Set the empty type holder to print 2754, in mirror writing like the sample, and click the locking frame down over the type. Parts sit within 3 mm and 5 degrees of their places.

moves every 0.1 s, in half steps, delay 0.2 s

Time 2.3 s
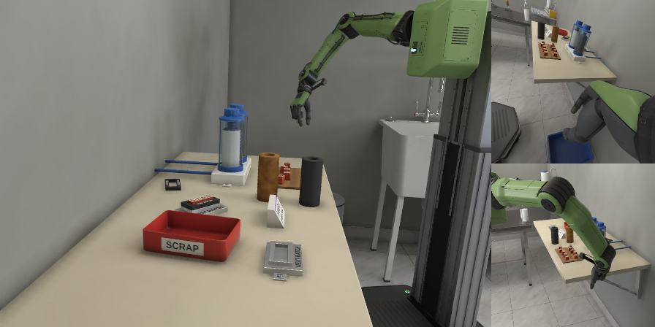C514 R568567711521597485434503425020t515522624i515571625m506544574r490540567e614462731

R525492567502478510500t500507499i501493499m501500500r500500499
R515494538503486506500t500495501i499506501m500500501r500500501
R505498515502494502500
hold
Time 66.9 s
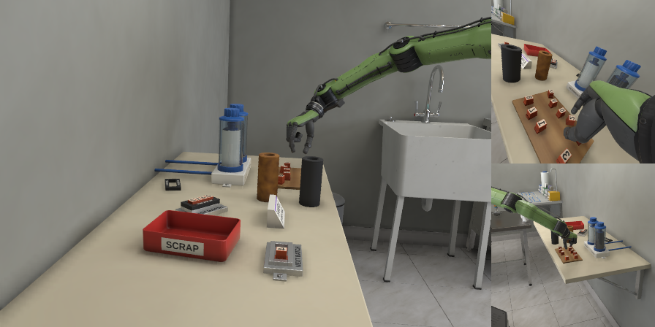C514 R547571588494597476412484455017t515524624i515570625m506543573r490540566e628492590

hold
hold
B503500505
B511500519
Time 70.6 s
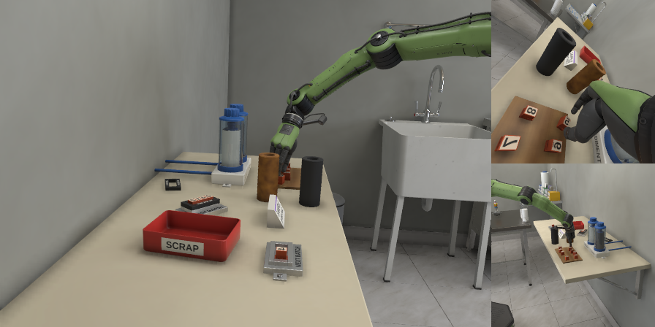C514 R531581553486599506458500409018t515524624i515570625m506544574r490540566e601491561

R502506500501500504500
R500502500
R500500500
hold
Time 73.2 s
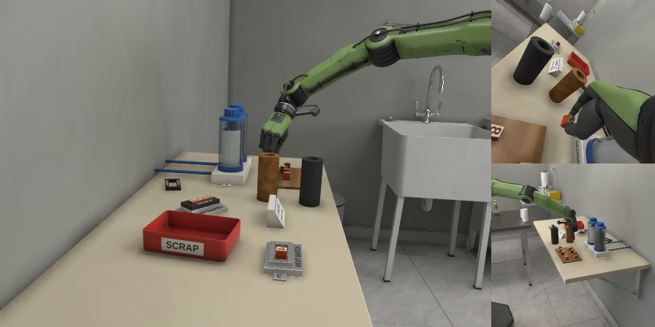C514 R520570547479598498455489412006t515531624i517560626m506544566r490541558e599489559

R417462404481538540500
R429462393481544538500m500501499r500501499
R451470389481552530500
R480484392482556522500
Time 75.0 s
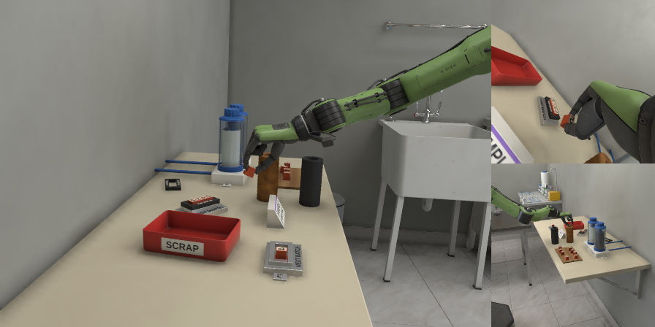C514 R507564500454587514412456481007t516531624i517560626m507545563r490543555e605523549

B514500509
B529500518
B544501524
R494506489 B554501528
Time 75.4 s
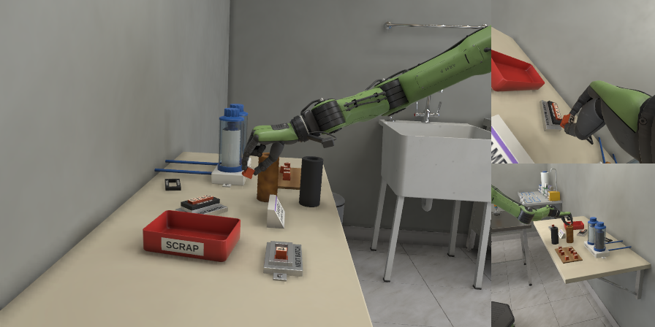C514 R506564493453587512413456479007t516531624i517560626m507545563r490543555e603523546

B558501531
B555501530
B547500528
B535500520
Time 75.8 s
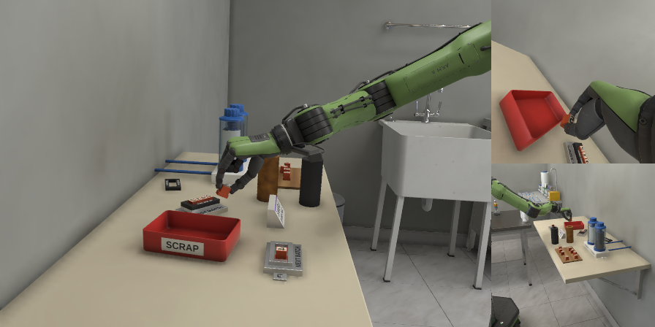C514 R492565455452588509415457470007t516531624i517560626m507545563r490543555e586523519

Rt503516495 B519499510
R503496507
hold
hold
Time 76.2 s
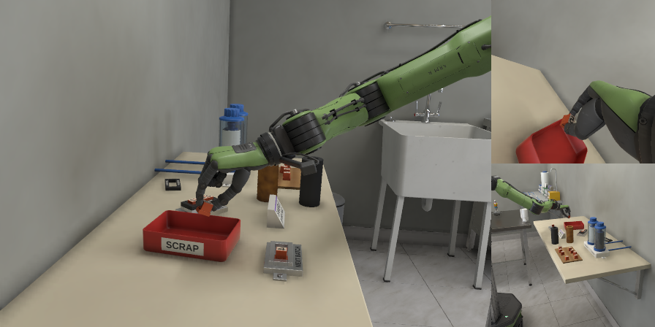C514 R486565434452588507416457466007t516531624i517560626m507545563r490543555e575523499

hold
hold
hold
hold
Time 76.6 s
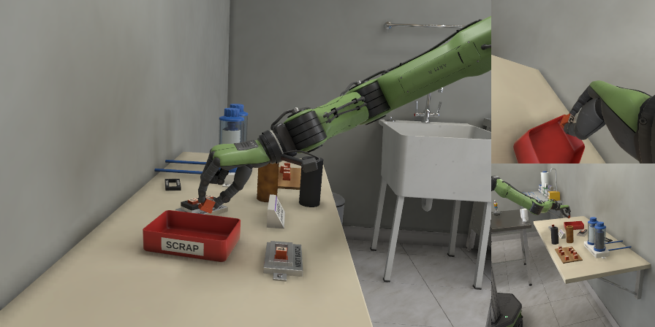C514 R487565436452587506416456467007t517531624i517560626m507545563r490543555e575523500

hold
hold
hold
R528504495503512493500 B500500500
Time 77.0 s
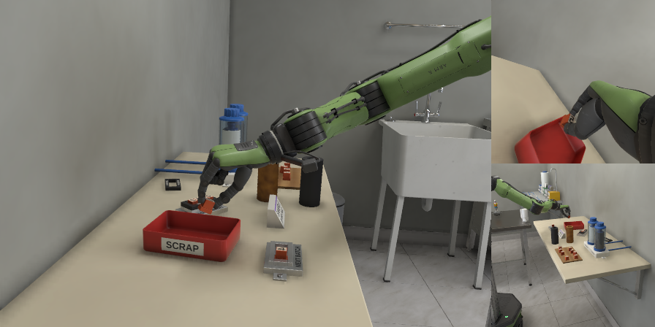C514 R487564435452587506417456466007t517531624i517560626m507545563r490543555e575523500

R557508491506524487500
R587510486508534478500
R603512485509542470500
R612520481507546462500
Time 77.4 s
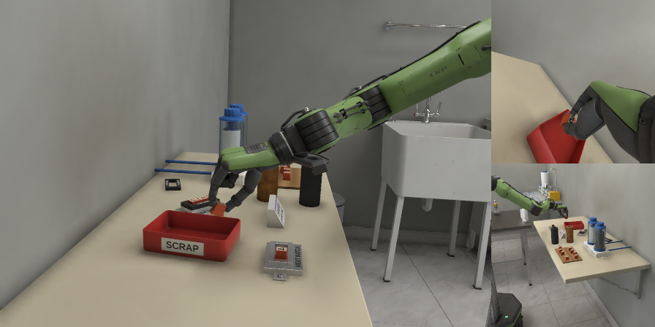C514 R494566434459590513411463475007t517531624i517560626m507545563r490543555e576526498

R608526480504544458500
R579528479500534465500
R548528483498524476500
R521526490497512486500
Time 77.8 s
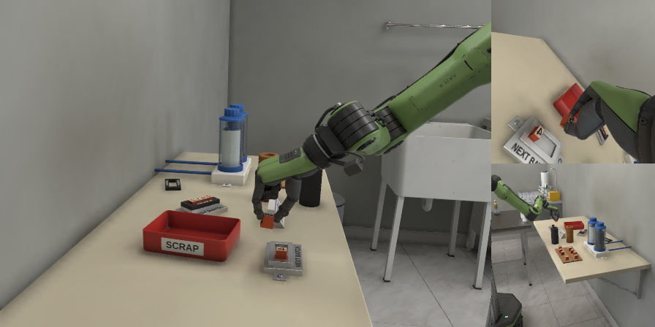C514 R517570431489596524401488503007t517531624i517560626m507545563r490543555e581538486

R507522497
R502516500
R500510500
hold
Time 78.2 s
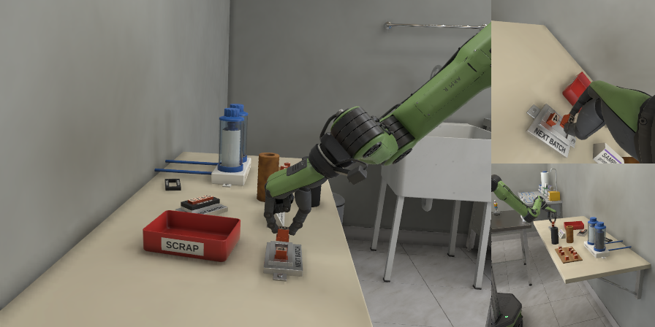C514 R522575429498597523401496510007t517531624i517560626m507545563r490543555e583542480

hold
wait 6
R500502500
R498504500
R498506500
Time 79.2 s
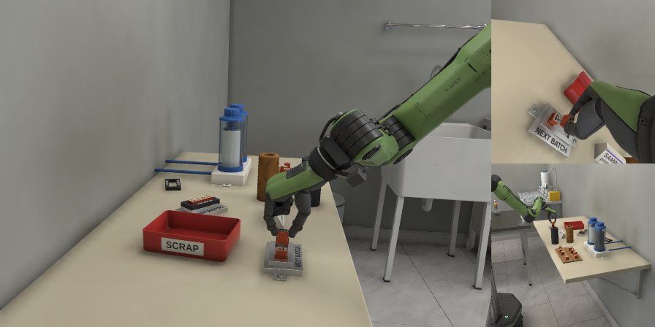C514 R521576429498597523401496510007t517531624i517560626m507545563r490543555e583542480

R500508500498500500500
R502512500
R500512500
R500512500500500498500
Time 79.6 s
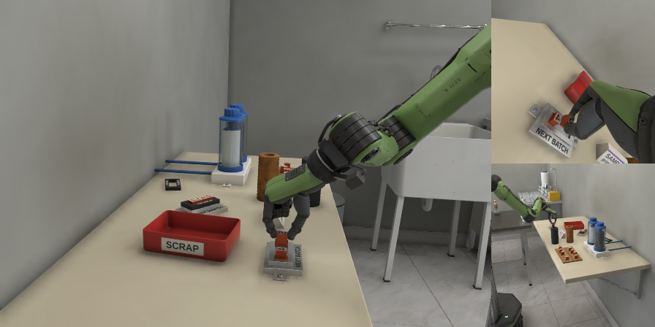C514 R521578430498597523401496510007t517531624i517560626m507545563r490543555e584542480

R500512500
R500510500
R500508500
R500508498
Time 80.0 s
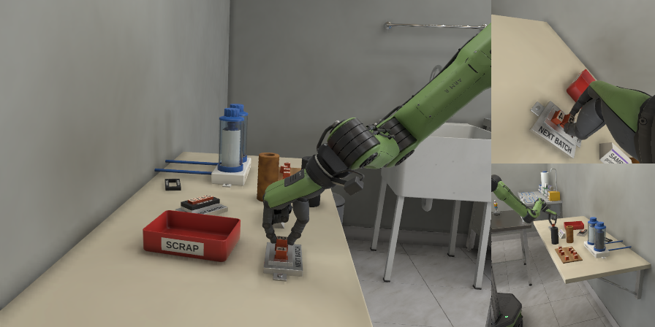C514 R521580430499597522401497510007t517531624i517560626m507545563r490543555e584543480

R500506498
R502506500500500500500
R502508500
R500510498500500498500
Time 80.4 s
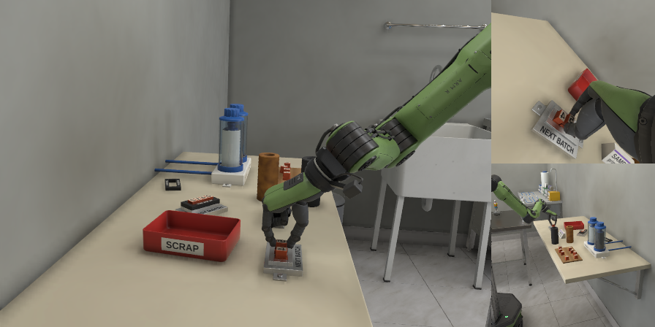C514 R521582429500598522401497510007t517531624i517560626m507545563r490543555e585543480

hold
R499502494
R499500494498500500500
hold
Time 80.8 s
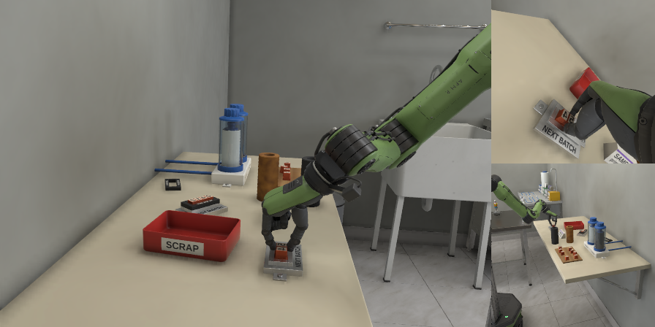C514 R521583429501598522401498510007t517531624i517560626m507545563r490543555e585544479

R500500498
hold
hold
hold
hold
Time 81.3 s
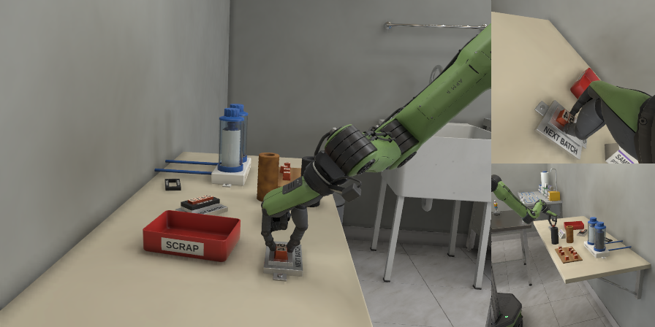C514 R521583429501598521401498510007t516531624i517560626m507545563r490543555e585544479

Rt501508498i500492498
Rt501500500i500499500
Rt500498500i500501500
Rt500497500i500502500
Rt500497500i500504500
Rt500494500i500509500m500500502r500499503
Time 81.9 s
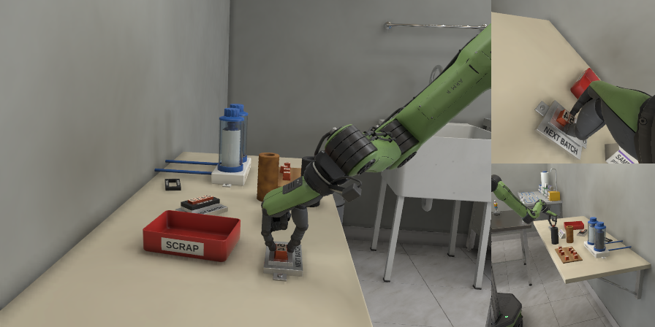C514 R521583428501598521401498510009t516529624i516561626m507545563r490543555e585544479

Rt499496500i499507499m500497504r500498506
Rt499498500m500498507r500497507
Rm500498508r500498506
Rm500500506r500500505
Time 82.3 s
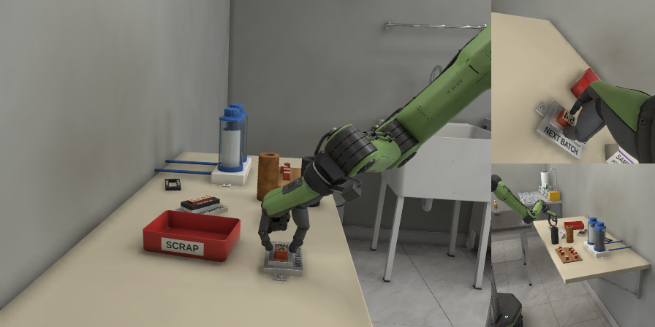C514 R521583428501598521401498510018t516524624i516569626m507544564r490542558e585544479

Rm500501504
R502498500m500501502
R502490500m500501502
R500480500502500502500
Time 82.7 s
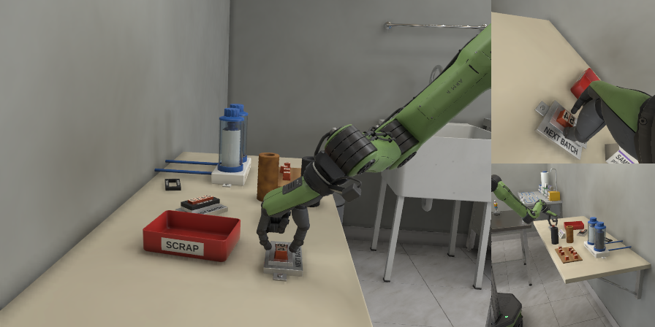C514 R521583428501598521401498510018t515524624i515570625m507543572r490540565e585544479

R500470500502502502500
R500466500502502502500
R491462498498514502500
R477462494488534502500
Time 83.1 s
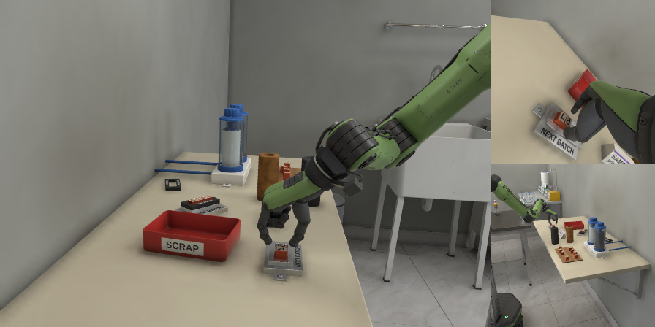C514 R521580429500598522401498510018t515524624i515570625m507544574r490540566e584543479

R462462493480554502500
R454464492476566502500
R450464493474570503500
R450466495474572505500
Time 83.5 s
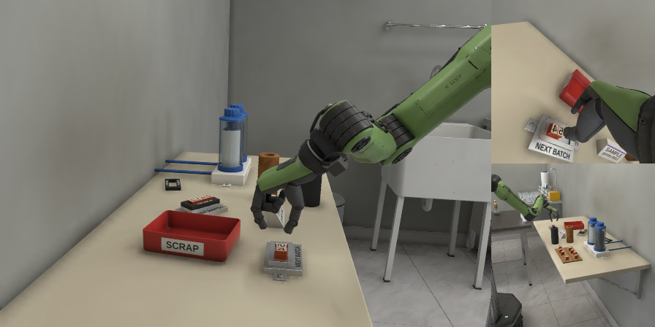C514 R517572427502599514405498532018t515524624i515570625m507544574r490540566e580540473

R453466497475572507500
R453468497475572507500
R453466497475572507500
R455466496475572509500
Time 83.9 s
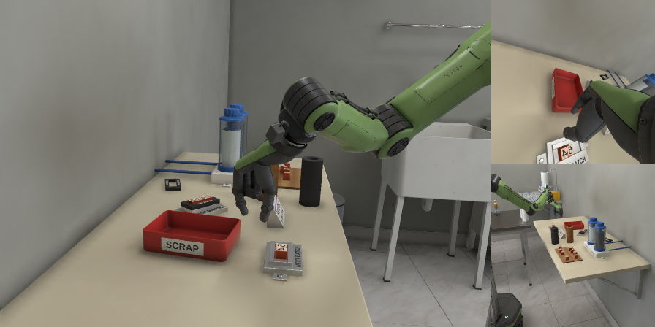C514 R506565425502600494433506574018t515524624i515570625m507544574r490540566e573533461

R458468496475570509500
R463468497477566508500
R469472496481556508500
R477478498485542509500
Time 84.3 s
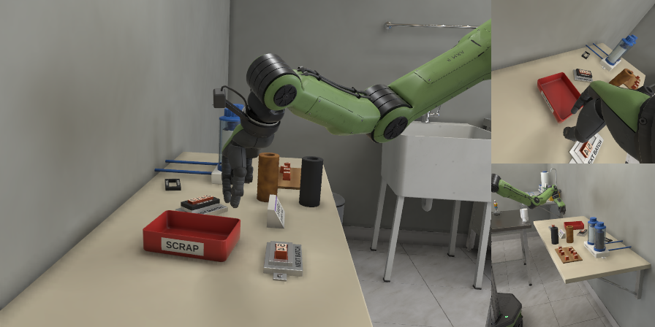C514 R496559423490597478477519595018t515524624i515570625m507544574r490540566e567522450

R486486499491526506500
R494494501496512503500
hold
hold
